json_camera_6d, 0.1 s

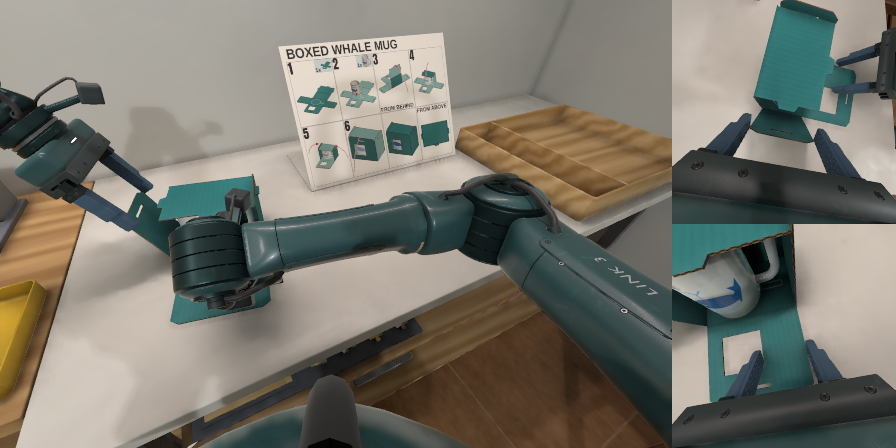R -140 87 451, -14 27 95, 97 -17 18, 59. L -313 -34 443, 45 58 68, 26 64 -72, 88. Base. Camera 381, 0 -74 -67
{"right": {"position": [-0.140, 0.087, 0.451], "rotation": [-0.207, -0.949, 0.237, 0.969, -0.165, 0.185], "gripper": 0.059}, "left": {"position": [-0.313, -0.034, 0.443], "rotation": [0.856, -0.497, -0.139, 0.257, 0.644, -0.721], "gripper": 0.088}, "base": [0.000, 0.000, 0.000]}

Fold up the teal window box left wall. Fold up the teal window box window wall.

{"right": {"position": [-0.140, 0.089, 0.453], "rotation": [-0.207, -0.948, 0.240, 0.969, -0.165, 0.184], "gripper": 0.048}, "left": {"position": [-0.294, -0.040, 0.444], "rotation": [0.854, -0.500, -0.146, 0.255, 0.646, -0.720], "gripper": 0.077}, "base": [0.000, 0.000, 0.000]}
